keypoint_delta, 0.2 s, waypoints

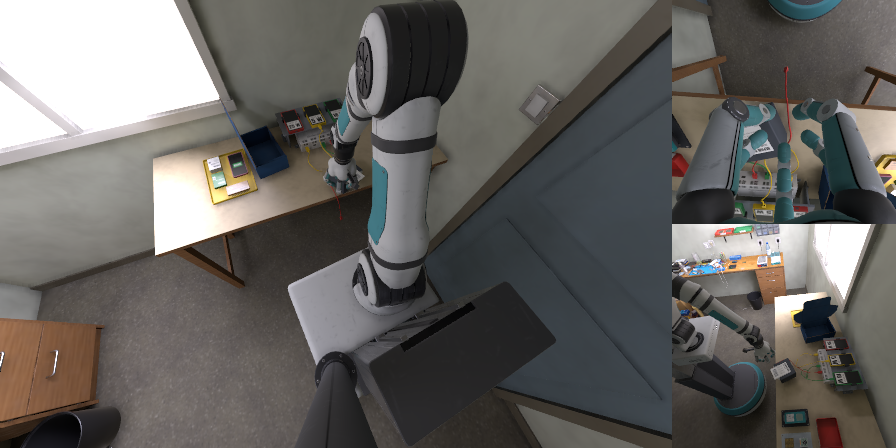R 21 707 554, -2 99 10, -88 -6 48, 45, tips 0 -30 147, 29 -9 147, 18 25 146, -18 25 147, -29 -9 147. Base. Camera 1696, 0 89 46, 100 0 0

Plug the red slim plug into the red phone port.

R511522469519497495504506485t500500500i500500500m500500500r500500500l500500500 B500500500
